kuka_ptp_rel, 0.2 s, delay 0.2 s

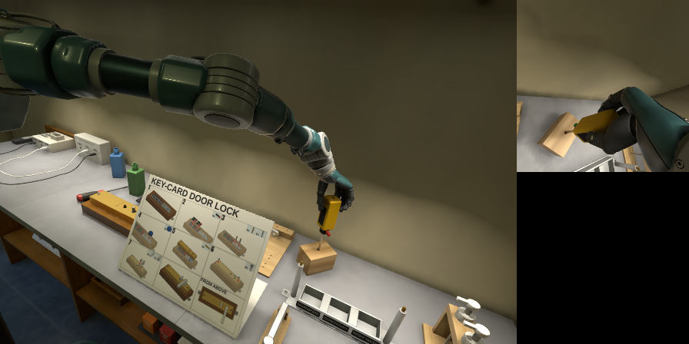R joints 89 71 -121 56 -105 34 -140, 525 -679 239, -9 -12 -99, 78 -62 0, 35, tips 23 20 125, 21 71 126, 4 69 126, -13 66 121, -28 65 109. Torso joints 909. Base. Camera -179 -702 637, 84 33 -42, 41 -91 11

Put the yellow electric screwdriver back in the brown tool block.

PTP_REL {A1 0.76, A2 -0.02, A3 -1.02, A4 0.20, A5 0.19, A6 -0.10, A7 0.19}
GRIP(20.0)
SET_torso({t1 -0.8})
